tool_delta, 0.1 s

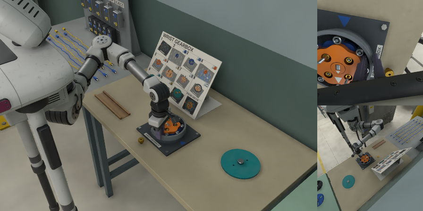R -8 950 1009, 0 100 0, -49 0 -87, 14. Base. Camera 998, -1 62 79, 100 2 0

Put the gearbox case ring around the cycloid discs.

R500500472500500500501 B500500500
